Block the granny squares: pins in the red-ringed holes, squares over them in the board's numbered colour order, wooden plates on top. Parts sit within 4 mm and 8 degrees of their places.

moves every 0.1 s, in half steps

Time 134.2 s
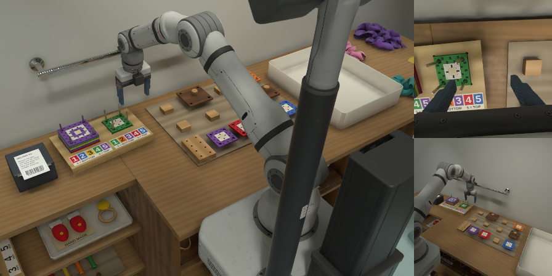C540 R444718562494599508580500560090e500620492

R592500564506500506500
R593500562506500506500
R595502563507502504500
R595500563507502504500
R592500564507502504500
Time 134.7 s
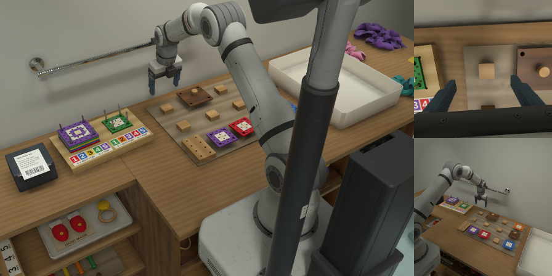C540 R469718578489599514581501559090e514616499

R592500564507502504500
R594500565507502504500
R595500563505502503500
R595500563507502504500
R592500564507502504500
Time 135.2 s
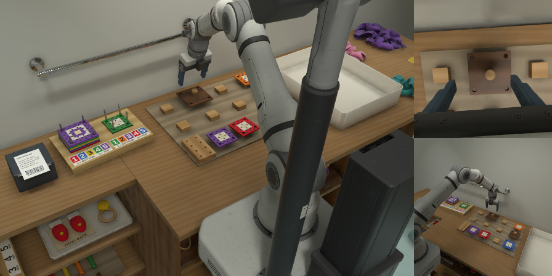C540 R494719595486597519582500558090e528617506

R592500564507502504500
R592500564507502504500
R593502562507502504500
R595500563507502504500
R595500563507500504500
